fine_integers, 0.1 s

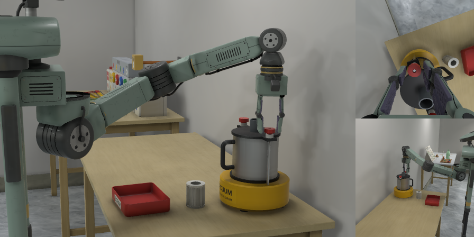R 806 11 262, 0 0 -100, -95 31 0, 40. Base. Camera 153 -1314 557, 27 95 -19, 96 -27 0
80553,1071,26247,18446,-25402,-18,4036,0,0,0

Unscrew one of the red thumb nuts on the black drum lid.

80553,1071,26247,11116,-29363,-27,4039,-9,-1,0
